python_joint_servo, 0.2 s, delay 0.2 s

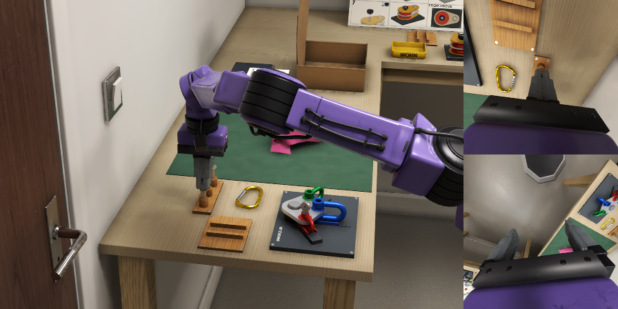R joints 150 37 73 110 101 117 -151, 345 -99 352, 0 0 -100, 0 100 0, 94. L joints 117 49 41 71 -38 -84 -4, 584 422 66, 0 0 -100, 62 78 0, 4. Torso joints 761. Camera -700 1032 839, 79 -42 -45, -47 -88 0
right.servo_j([2.618, 0.647, 1.267, 1.919, 1.767, 2.043, -2.644])
right.gripper.move(0.094)
left.servo_j([2.047, 0.847, 0.709, 1.236, -0.669, -1.470, -0.075])
left.gripper.move(0.004)
torso.move(0.761)

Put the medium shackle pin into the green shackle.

right.servo_j([2.620, 0.648, 1.267, 1.919, 1.767, 2.046, -2.646])
left.servo_j([2.154, 0.866, 0.714, 1.299, -0.632, -1.578, 0.061])
left.gripper.move(0.000)
